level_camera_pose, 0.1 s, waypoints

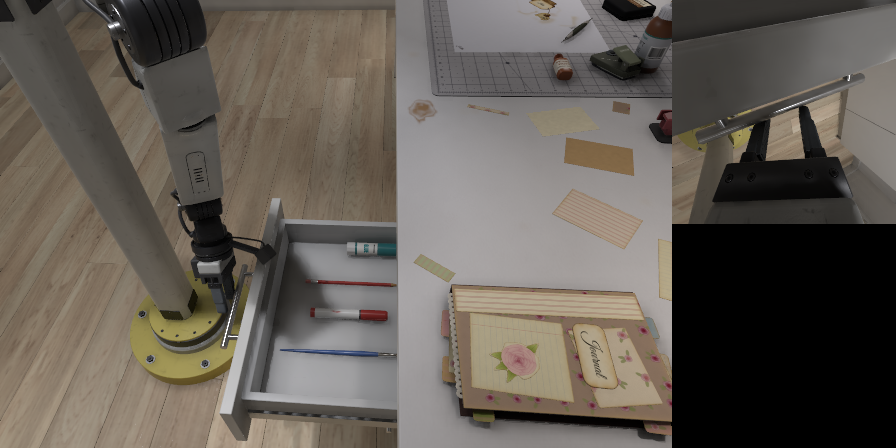R -229 701 454, 7 91 -41, -12 -40 -91, 33. Camera 721, -3 74 67, 100 4 0
R443675363507591459488460409033

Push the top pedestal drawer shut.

R448675363507591459488460409033
